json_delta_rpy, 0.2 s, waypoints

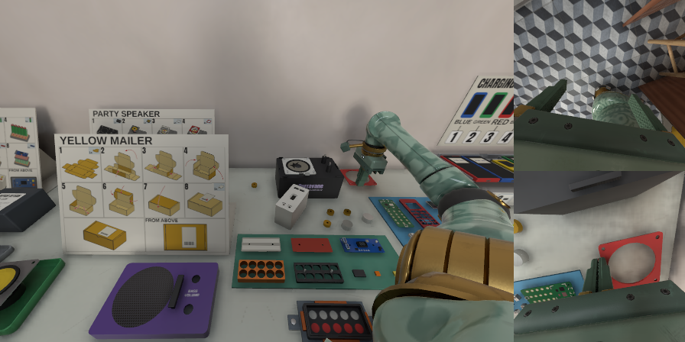R 318 -702 854, 1 0 -100, 73 -68 1, 1. L 381 327 640, 0 0 -100, 17 -99 0, 110. Base. Head -44 34. Camera 186 -62 1266, 60 -57 -56, -69 -72 0

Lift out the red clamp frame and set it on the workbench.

{"right": {"position": {"x": 0.0, "y": 0.3, "z": -12.6}, "rotation": {"roll": -0.2, "pitch": -0.2, "yaw": -0.1}, "grip": 0.00}, "left": {"position": {"x": 0.0, "y": 0.1, "z": -0.1}}, "base": {"forward": 0.1, "left": 0.0, "turn_left": 0.0}}
